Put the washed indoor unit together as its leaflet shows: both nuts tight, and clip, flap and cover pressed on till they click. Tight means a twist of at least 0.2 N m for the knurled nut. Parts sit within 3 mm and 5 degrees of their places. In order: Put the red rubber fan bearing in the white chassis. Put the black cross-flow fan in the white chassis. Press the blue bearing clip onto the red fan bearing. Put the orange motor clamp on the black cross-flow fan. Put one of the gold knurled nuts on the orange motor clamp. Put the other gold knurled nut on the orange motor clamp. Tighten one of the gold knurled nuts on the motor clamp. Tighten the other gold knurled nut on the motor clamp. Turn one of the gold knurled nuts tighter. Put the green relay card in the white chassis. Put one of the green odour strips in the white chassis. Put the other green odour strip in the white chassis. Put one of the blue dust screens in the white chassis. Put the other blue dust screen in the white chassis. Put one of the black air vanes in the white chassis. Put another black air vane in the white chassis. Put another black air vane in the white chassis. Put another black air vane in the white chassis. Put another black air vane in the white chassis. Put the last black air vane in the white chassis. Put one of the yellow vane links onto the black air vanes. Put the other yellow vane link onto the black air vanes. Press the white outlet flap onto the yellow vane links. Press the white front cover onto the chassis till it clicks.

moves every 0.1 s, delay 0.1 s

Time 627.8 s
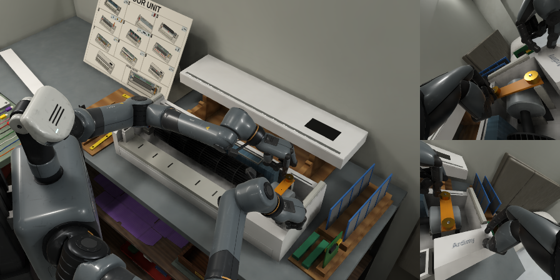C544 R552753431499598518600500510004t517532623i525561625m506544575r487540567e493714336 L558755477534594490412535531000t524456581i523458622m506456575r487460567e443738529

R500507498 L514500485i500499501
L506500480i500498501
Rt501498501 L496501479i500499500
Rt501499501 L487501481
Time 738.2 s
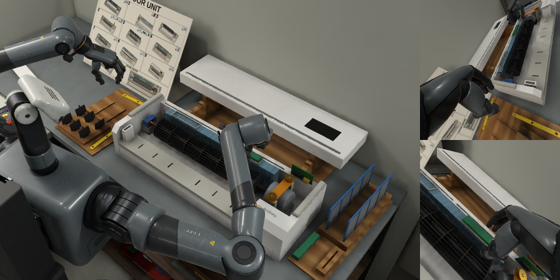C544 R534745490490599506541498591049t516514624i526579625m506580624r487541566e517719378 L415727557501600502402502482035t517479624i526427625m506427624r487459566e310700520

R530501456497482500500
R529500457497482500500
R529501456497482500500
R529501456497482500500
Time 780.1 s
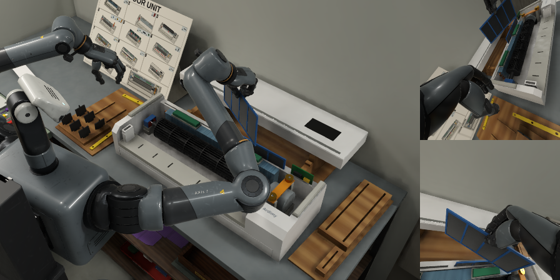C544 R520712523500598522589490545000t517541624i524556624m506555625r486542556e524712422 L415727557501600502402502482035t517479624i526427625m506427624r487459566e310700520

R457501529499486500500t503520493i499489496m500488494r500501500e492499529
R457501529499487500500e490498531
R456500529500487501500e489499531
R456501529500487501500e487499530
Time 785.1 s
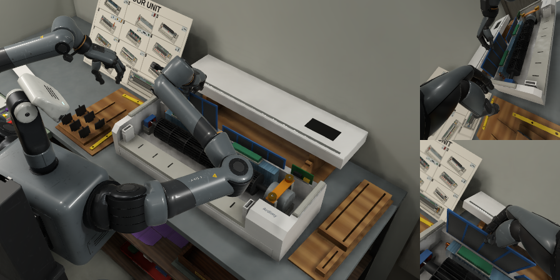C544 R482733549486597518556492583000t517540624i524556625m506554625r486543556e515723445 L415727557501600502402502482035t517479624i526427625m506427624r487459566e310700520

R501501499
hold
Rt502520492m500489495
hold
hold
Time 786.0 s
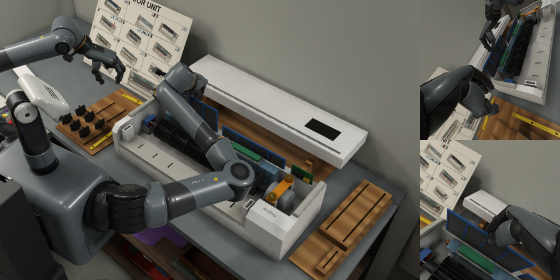C544 R482738549485597520556492583000t517540624i524556625m506554626r486543556e516725442 L415727557501600502402502482035t517479624i526427625m506427624r487459566e310700520

R500526500
R500521499
R500511500
hold
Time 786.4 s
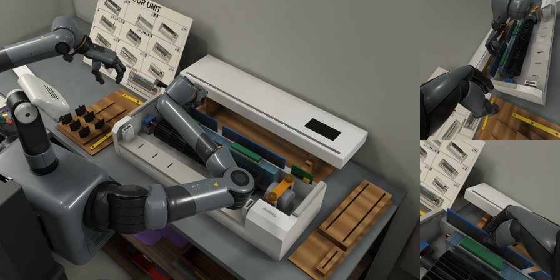C544 R483749549485597520556492583000t517540624i524556625m506554626r486543556e516730440 L415727557501600502402502482035t517479624i526427625m506427624r487459566e310700520

hold
hold
R500502500t501515495i499491497m500492496 L500489500
Rt500505499i500497499m500497499 L500477500
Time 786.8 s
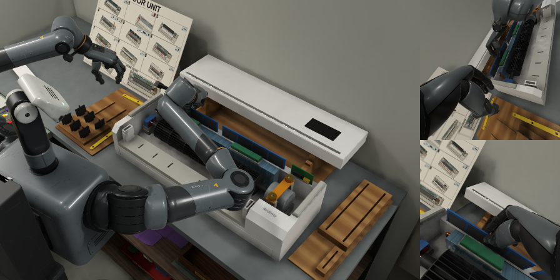C544 R483749549485597520556492583000t517540624i524556625m506554626r486543556e516731440 L415726557501600502402502482035t517479624i526427625m506427624r487459566e310700520

Rt500499500i500501500m500501500 L500466500
Rt500499500i500502500 L500458500
Rt500499500i500502500m500502500 L500454500
Rt500498500i500502500m500502500 L500454499
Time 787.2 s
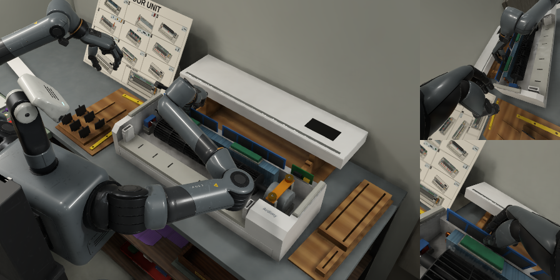C544 R482750549485597520556492583002t516538625i524558625m506556626r486543556e516731440 L415710557501600502402502481035t517479624i526427625m506427624r487459566e313699523

Rt500494499i500505500m500506499r500499502 L500454499
Rt500489499i501510500m500510499r500499505 L500455499e519488510
Rr500499505 L500462499
R500497500t500494500i500504500r500499505 L500472499
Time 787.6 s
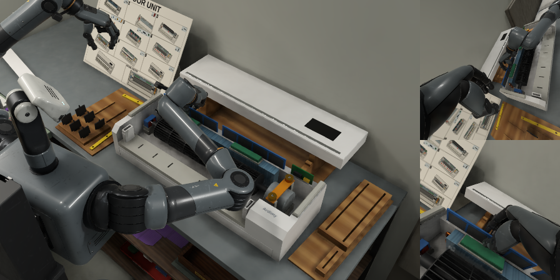C544 R483750549485597520556492583017t516531624i525565625m506563625r487542560e516731440 L415690557501600502402502481035t517479624i526427625m506427624r487459566e321695527

R500489500i500499500r500499505 L500484500
R498479500500498500500r500499504 L500494501
R491474500499494499500i500499500r500499503
R482476500499489497500e499483510
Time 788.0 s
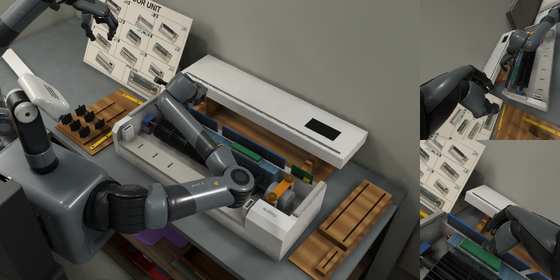C544 R482744549485597519554492584023t516527624i525566625m506566625r487541565e516729441 L415684557501600502402502481035t517479624i526427625m506427624r487459566e326693529

R469487501499485497500
R459499501499483497500 L500499500
R454505501499483497500
R454506500499483497500 L500500500
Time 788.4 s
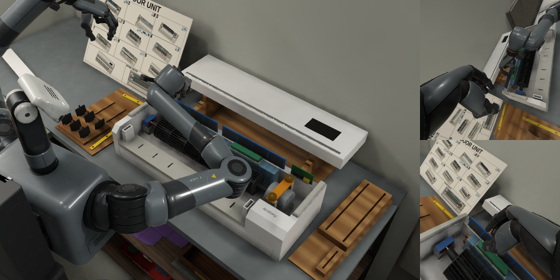C544 R467740549486598514533491594023t516527624i525566625m506566625r487540566e515725446 L415684557501600502402502481035t517479624i526427625m506427624r487459566e326693529

R454506500498483497500
R454505500499483497500
R454505500499482497500
R455506500499482497500
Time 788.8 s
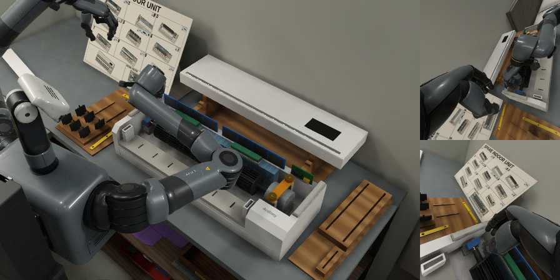C544 R447743549488599508507493599023t516527624i525566625m506566625r487540566e509725454 L415684557501600502402502481035t517479624i526427625m506427624r487459566e326693529

R454506501499483497500e483495520
R454505501499483497500
R454505500499482497500
R454505500499483497500
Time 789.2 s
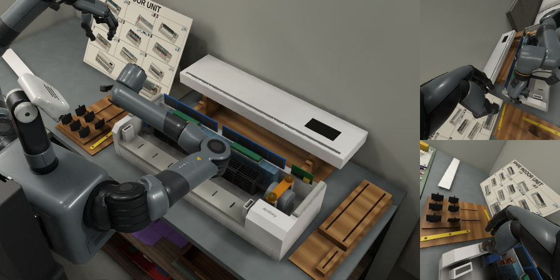C544 R426745549492600503480495598023t516527624i525566625m506566625r487540566e501724463 L415684557501600502402502481035t517479624i526427625m506427624r487459566e326693529

R454506500499483497500
R454506500499483497500
R454505500499483497500
R454505500499483497500
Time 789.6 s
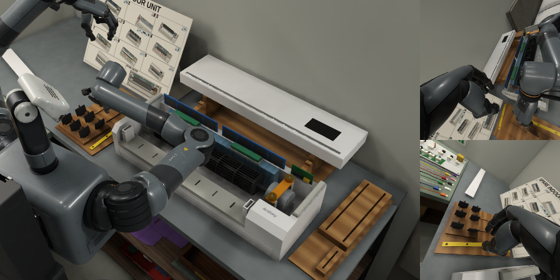C544 R406748549497600500455499589023t516527624i525566625m506566625r487540566e490722472 L415684557501600502402502481035t517479624i526427625m506427624r487459566e326693529

R454506500499482497500
R457510500499483497500
R468523500499484497500
R481535500499486498500
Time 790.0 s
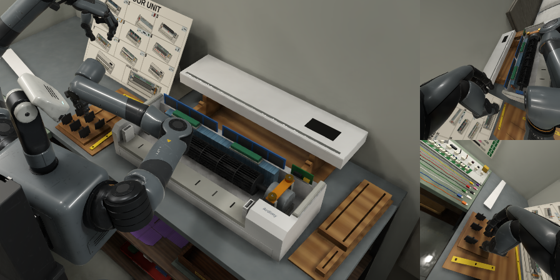C544 R387752549503600497433504574023t516527624i525566625m506566625r487540566e475720479 L415684557501600502402502481035t517479624i526427625m506427624r487459566e326693529

R492536500500490499500e493512500
R498530499500494499500e498509499
R501518499
R500507500
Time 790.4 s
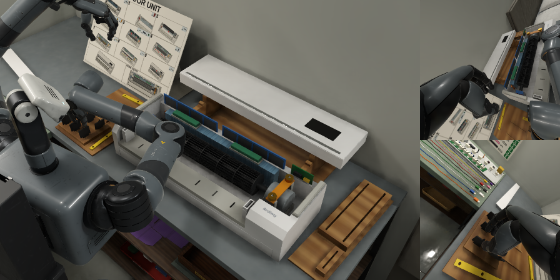C544 R383767549506600497423507564023t516527624i525566625m506566625r487540566e470724480 L415684557501600502402502481035t517479624i526427625m506427624r487459566e326693529

R500501500
hold
R501500500
hold
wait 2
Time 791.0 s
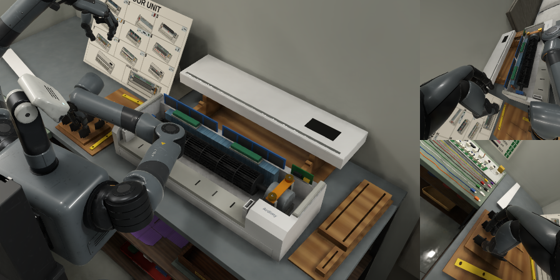C544 R384767550505600497424506564023t516527624i525566625m506566625r487540566e470725480 L415684557501600502402502481035t517479624i526427625m506427624r487459566e326693529

R501504500500499500500
R502509501499499500500
R501511501
R500511500
R500510499
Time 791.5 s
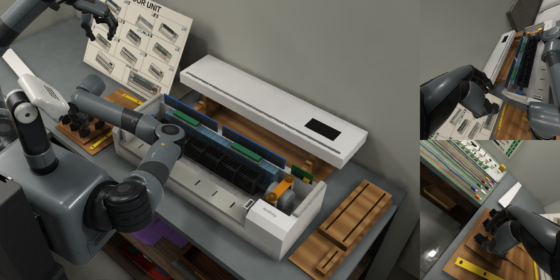C544 R384771550505600496423507564023t516527624i525566625m506566625r487540566e470726480 L415684557501600502402502481035t517479624i526427625m506427624r487459566e326693529

R500509499
R500507500
R500504500
hold
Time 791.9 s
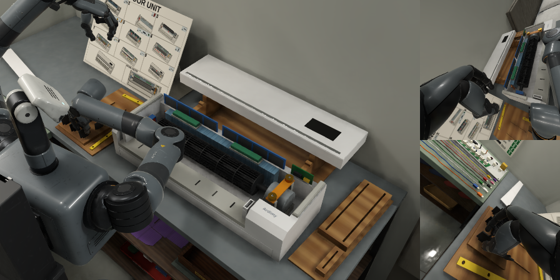C544 R384775550506600496423507564023t516527624i525566625m506566625r487540566e470728480 L415684557501600502402502481035t517479624i526427625m506427624r487459566e326693529

hold
R500500500
hold
Rt500505500i500497500m500497500
Rt500507500i499494500m500495500
Rm500494500
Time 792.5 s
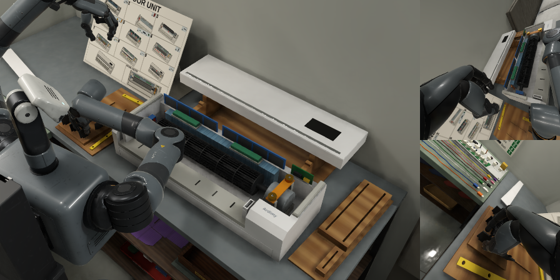C544 R384775550505600496423507564019t516529624i525565625m506565625r487540566e470728480 L415684557501600502402502481035t517479624i526427625m506427624r487459566e326693529

Rt500506500i499494500m500494500
Rt500506500i499494500m500494500
Rt500506500i499494500m500494500
Rt500506500i499493500m500494500
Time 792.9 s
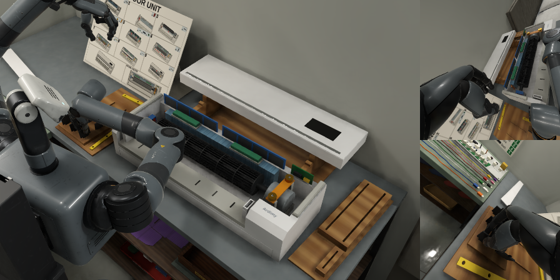C544 R384775550505600496423507564004t516537624i524557625m506558625r487540566e470728480 L415684557501600502402502481035t517479624i526427625m506427624r487459566e326693529

Rt501502499i500498499m500499499
Rt502512496i500494497m500496497r500500499
Rt503521491i499490495m500492495r500500497
R500498500t504527488i499486494m500489494
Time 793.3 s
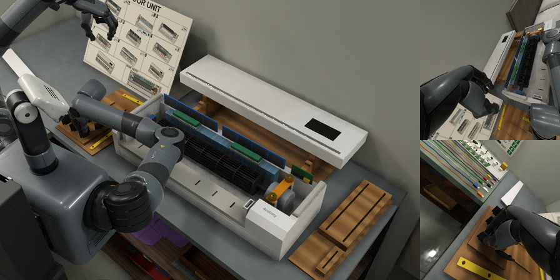C544 R384775550505600496423507564000t517539624i524555625m506555624r487540566e470728480 L415684557501600502402502481035t517479624i526427625m506427624r487459566e326693529

R500488500r500500497
R500476500t503525489m500489494r500500497
R500464499
R500455499500499500500r500500497
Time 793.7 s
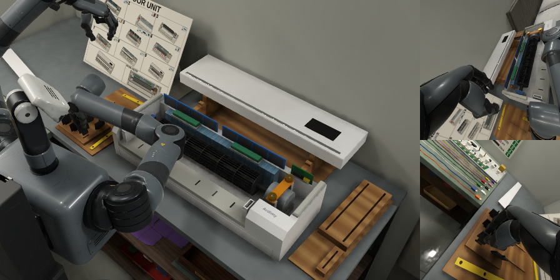C544 R384768550505600496423507564000t516540623i524555625m506555624r487540562e470726480 L415684557501600502402502481035t517479624i526427625m506427624r487459566e326693529

R501450500500499501500
R504449499r500501497e503474502
R513452495
R524459490501500501500
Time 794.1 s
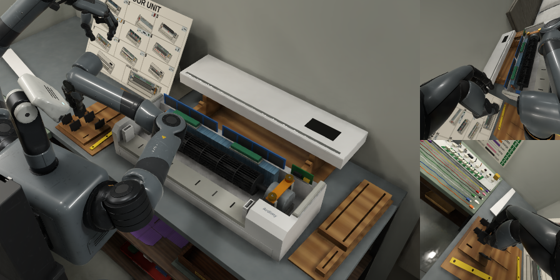C544 R385746549504600496422506563000t516540623i524555625m506555624r487541559e471717481 L415684557501600502402502481035t517479624i526427625m506427624r487459566e326693529

R536474486r500501499
R545489483
R549500481500499501500
R549506480
